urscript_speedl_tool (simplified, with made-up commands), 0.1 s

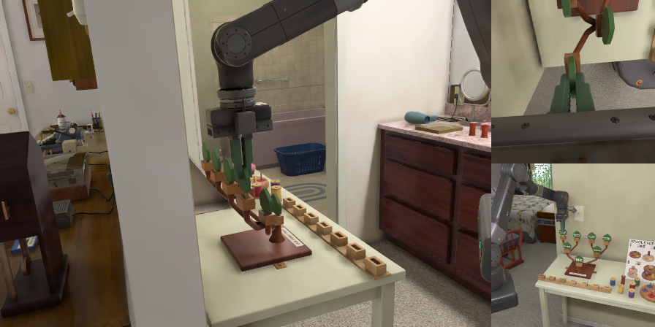R -18 200 702, 1 100 0, 94 -1 33, 7. Base. Camera 448, -2 26 97, 100 7 0

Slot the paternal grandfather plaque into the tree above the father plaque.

speedl(in_tool([0.000, -0.001, 0.035, 0.00, 0.00, 0.00]), a=5)
rq_move(255)
set_base([0.000, 0.000, 0.00])
